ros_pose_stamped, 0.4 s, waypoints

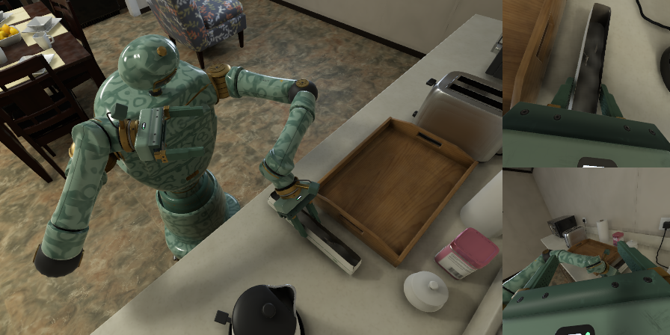R 437 -48 369, 58 81 -7, 81 -59 -2, 110. L 666 94 39, 64 0 -77, 0 -100 0, 47. Camera 852 -238 796, -48 38 -79, 68 73 -6
right_pose: {position: {x: 0.4368, y: -0.0479, z: 0.3685}, orientation: {x: -0.655, y: -0.328, z: -0.604, w: 0.314}}
right_gripper: {position: 0.1100}
left_pose: {position: {x: 0.6657, y: 0.0945, z: 0.0386}, orientation: {x: 0.941, y: 0.002, z: 0.340, w: 0.001}}
left_gripper: {position: 0.0472}

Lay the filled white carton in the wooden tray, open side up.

right_pose: {position: {x: 0.4348, y: -0.0475, z: 0.3696}, orientation: {x: -0.653, y: -0.329, z: -0.605, w: 0.314}}
left_pose: {position: {x: 0.6713, y: 0.1303, z: 0.1086}, orientation: {x: 0.940, y: 0.002, z: 0.342, w: 0.001}}
left_gripper: {position: 0.0446}
